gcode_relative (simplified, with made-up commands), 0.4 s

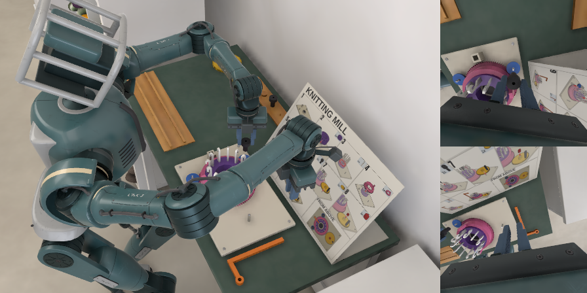R 537 -170 221, 0 0 -100, 25 -97 0, 14. L 449 101 115, 1 0 -100, 100 -4 1, 28. Base. Camera 334 -840 1143, 3 67 -74, 100 -4 0

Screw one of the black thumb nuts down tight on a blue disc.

T2 G91 G1 X-0.1 Y-0.2 Z-28.5 A0.0 B0.0 C0.0 S1.6
